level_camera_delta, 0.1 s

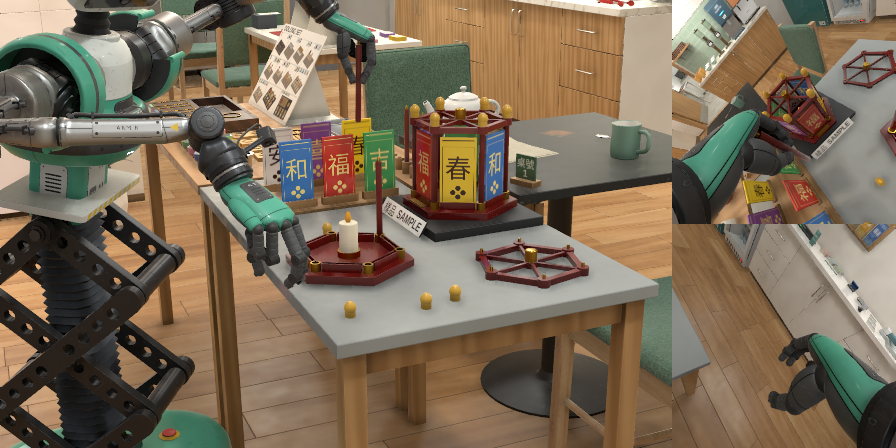R -99 484 1242, 1 100 -1, 77 -2 -64, 50, tips 15 14 124, 24 79 125, 6 80 125, -10 40 66, -22 39 59. L 32 332 1944, 0 100 0, -99 0 -11, 1, tips 16 -39 124, 24 -59 126, 7 -51 125, -10 -43 56, -22 -41 51. Base. Camera 1398, -1 32 95, 100 3 0

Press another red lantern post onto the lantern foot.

R500500500500500500501t500499500i500500500m500501500r500500500l500500500 L484517447499508501499t501494498i499506498m500500499r500500500l501500501 B500500500
